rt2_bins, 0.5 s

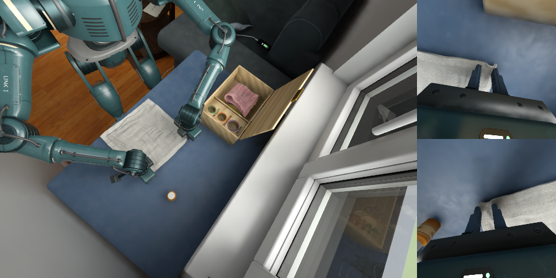R 515 -210 756, 1 0 -100, -100 -7 -1, 24. L 489 26 756, 0 1 -100, 99 12 0, 23. Base. Camera 693 -198 1576, -15 33 -93, 64 75 17

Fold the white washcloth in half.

0 128 128 128 128 128 128 215 128 128 128 128 128 128 215 128 128 128
